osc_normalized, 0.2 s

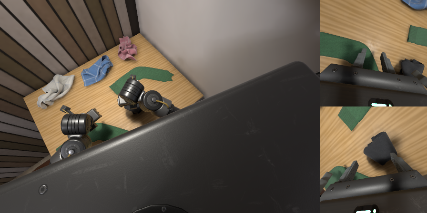R 422 -7 916, 26 10 -96, -16 -98 -14, 95. L 419 195 917, 42 4 -91, 29 -95 9, 42. Base. Head -24 68. Camera 102 -23 1572, 34 -15 -93, -41 -91 0

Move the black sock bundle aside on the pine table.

[0.013, -0.017, 0.001, 0.038, 0.056, -0.181, -0.78, 0.000, 0.000, 0.000, 0.000, 0.000, 0.000, 0.24, 0.000, 0.000, 0.000, 0.000, 0.000]
